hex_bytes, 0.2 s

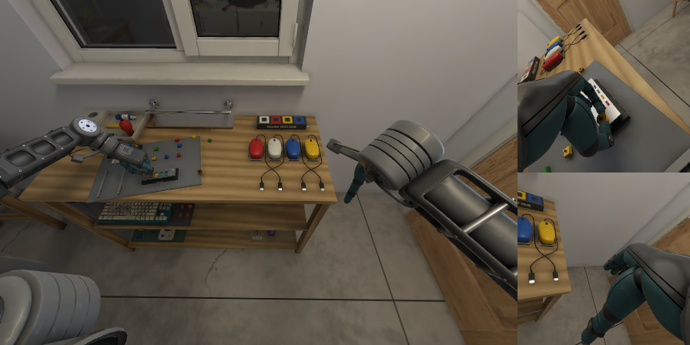R 244 391 267, 0 100 0, 65 0 76, 96, tips 15 -12 123, 21 106 124, 4 106 125, -13 107 122. L -440 596 447, 0 100 0, -100 0 3, 5, tips 17 -32 107, 19 -60 108, 6 -45 63, -10 -43 55. Camera 627, 0 80 61, 100 0 0

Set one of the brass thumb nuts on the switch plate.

8018008008008008000008008008008008008008008008008008008008067FA7FF7FD7F9D66FFF800800800800800800800800800800800800
